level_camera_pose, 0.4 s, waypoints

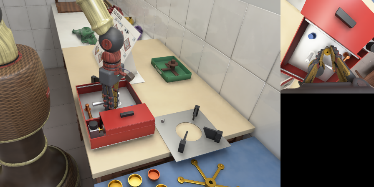R -81 570 702, 0 100 0, -51 0 -86, 24. Base. Camera 632, 3 58 81, 100 -5 0
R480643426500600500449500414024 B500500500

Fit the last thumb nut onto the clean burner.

R480644426500600500449500414014
